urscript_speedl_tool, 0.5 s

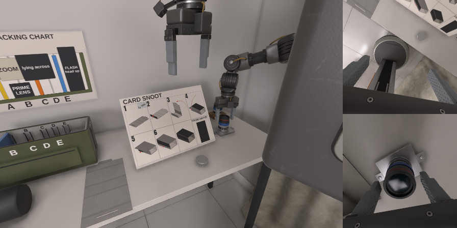R 283 405 782, 0 100 0, 99 0 15, 74. L 44 67 423, 0 100 0, 72 0 70, 110. Base. Camera 492, -1 43 90, 100 3 0

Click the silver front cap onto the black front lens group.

speedl(in_tool([-0.036, -0.017, -0.074, 0.00, 0.00, -0.25]), a=5) # right
rq_move(85) # right
speedl(in_tool([0.000, 0.000, 0.000, 0.00, 0.00, 0.00]), a=5) # left
rq_move(0) # left
set_base([0.000, 0.000, 0.000])
